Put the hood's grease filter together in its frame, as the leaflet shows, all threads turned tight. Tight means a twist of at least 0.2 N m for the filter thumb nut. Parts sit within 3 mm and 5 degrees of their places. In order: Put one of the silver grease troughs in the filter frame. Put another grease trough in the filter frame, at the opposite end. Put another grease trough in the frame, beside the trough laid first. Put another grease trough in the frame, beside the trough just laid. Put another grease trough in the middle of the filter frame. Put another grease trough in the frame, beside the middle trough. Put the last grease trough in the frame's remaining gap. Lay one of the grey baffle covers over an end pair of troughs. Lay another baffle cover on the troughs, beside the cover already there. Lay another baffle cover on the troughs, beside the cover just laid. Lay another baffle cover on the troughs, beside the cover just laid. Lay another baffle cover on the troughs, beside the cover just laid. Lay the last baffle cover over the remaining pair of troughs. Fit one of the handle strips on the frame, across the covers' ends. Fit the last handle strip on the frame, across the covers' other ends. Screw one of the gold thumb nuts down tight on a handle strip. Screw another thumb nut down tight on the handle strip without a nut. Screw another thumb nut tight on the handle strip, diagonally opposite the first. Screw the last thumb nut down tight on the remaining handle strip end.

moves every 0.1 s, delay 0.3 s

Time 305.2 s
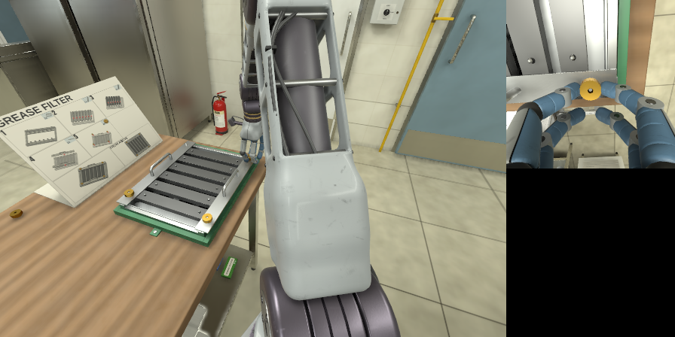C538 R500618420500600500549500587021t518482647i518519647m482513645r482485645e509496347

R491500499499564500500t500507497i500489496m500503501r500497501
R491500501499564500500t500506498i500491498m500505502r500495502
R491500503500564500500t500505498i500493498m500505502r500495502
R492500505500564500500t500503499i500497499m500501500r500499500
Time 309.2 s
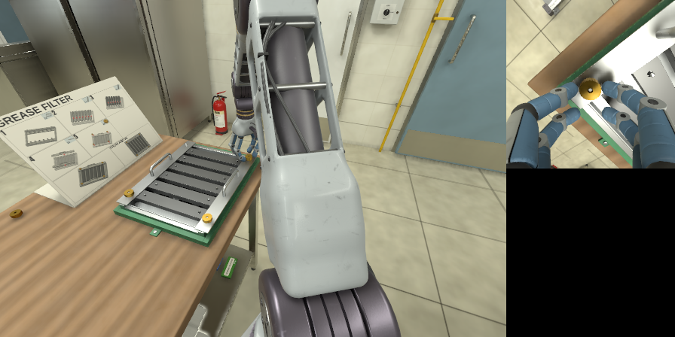C538 R493618426500600500422500438026t518478646i518521647m482522646r482479647e506500350

R502500505500531500500t500529484i500458473m500463476r500538476
R504500508500558500500t500525488i500463479m500475485r500525485
R506499508500564500500t500523489i500465481m500481490r500520489
R508499506500564500500t500522491i500466483m500482492r500518491
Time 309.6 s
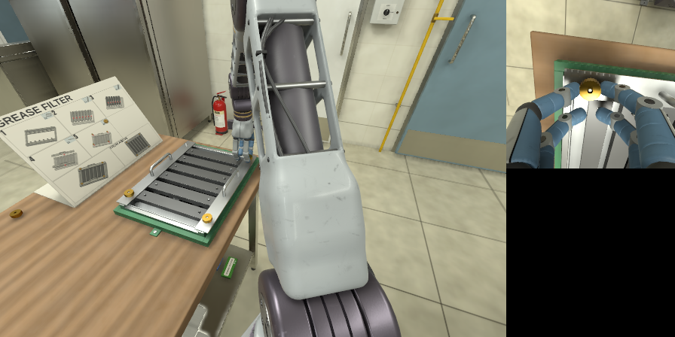C538 R492618423500600500475500403020t518482646i518518647m482509643r482491643e505499349

R509499504500563500500t500521491i500467484m500483492r500517492
R509499502500563500500t500520492i500469485m500484493r500516492
R510500500500564500500t500518493i500472487m500488494r500513493
R510500498499564500500t500515494i500476490m500492496r500509496
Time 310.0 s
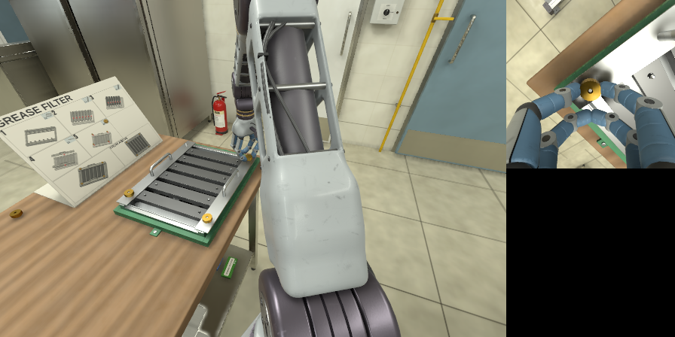C538 R494618426500600500411500454018t518483646i518517646m482506641r482495641e506500351

R509500496499564500500t500512496i500480493m500495498r500505498
R507500494499564499500t500509496i500484494m500498499r500502499
R506500493500564499500t500508497i500486495m500501500r500499500
R504500491500563500500t500506498i500489496m500503501r500497501
